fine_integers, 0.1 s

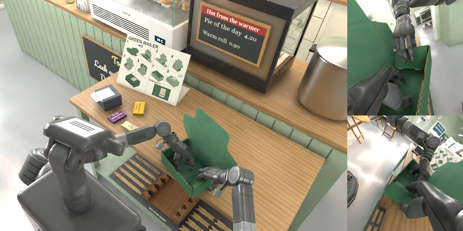R 484 -121 857, 1 4 -100, 16 99 4, 48, tips 22 43 122, 22 107 123, 4 106 125, -12 107 122, -29 104 102. L 516 25 821, -16 -22 -96, -40 91 -14, 22, tips 15 -21 124, 15 -73 125, 6 -44 74, -10 -40 66, -21 -39 60. Base. Camera -140 -371 1896, 58 42 -70, 62 -78 5
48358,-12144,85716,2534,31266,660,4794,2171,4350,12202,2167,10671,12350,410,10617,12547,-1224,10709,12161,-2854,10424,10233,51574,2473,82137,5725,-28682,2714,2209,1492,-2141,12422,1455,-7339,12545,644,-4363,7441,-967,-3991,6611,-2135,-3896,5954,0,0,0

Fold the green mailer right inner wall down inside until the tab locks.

48407,-12204,85616,2553,31272,589,3663,2351,5397,11827,2174,10542,12393,395,10392,12645,-1218,10726,12156,-2841,10430,10243,51294,2579,81072,5722,-28602,2739,2930,1383,-1436,12522,1447,-7304,12544,637,-4314,7437,-969,-3994,6627,-2094,-3908,5940,0,1,-3
